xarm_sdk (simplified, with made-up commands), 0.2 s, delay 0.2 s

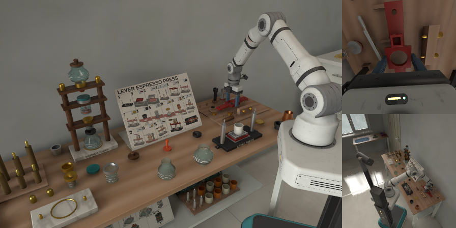R 410 -486 41, -3 -3 -100, -77 64 0, 66. Base. Camera 308 952 717, 29 -83 -47, -95 -32 -2
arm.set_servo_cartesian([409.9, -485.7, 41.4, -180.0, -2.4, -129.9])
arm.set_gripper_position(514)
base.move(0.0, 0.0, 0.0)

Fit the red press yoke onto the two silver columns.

arm.set_servo_cartesian([402.7, -401.4, 91.7, -180.4, -2.1, -129.4])
arm.set_gripper_position(454)
